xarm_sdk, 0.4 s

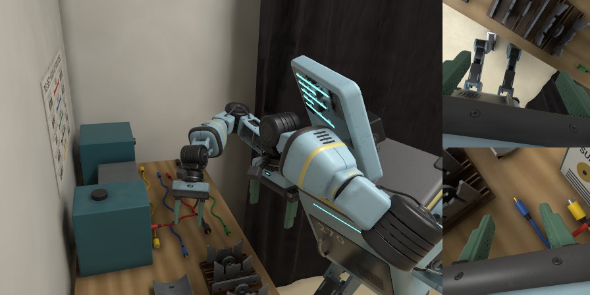R 426 -342 958, 39 47 -79, 75 -66 -2, 58. L 359 -69 1132, 0 0 -100, 0 -100 0, 110. Base. Camera 898 439 1615, -55 -73 -41, -81 58 4
right.set_servo_cartesian([426.2, -341.8, 958.0, -178.6, -37.6, 47.5])
right.set_gripper_position(452)
left.set_servo_cartesian([359.3, -69.2, 1132.2, 179.9, 0.0, 0.1])
left.set_gripper_position(850)
base.move(0.0, 0.0, 0.0)

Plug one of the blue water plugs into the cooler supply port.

right.set_servo_cartesian([434.1, -336.0, 939.1, -178.3, -37.1, 45.7])
right.set_gripper_position(321)
base.move(0.1, 0.0, 0.0)
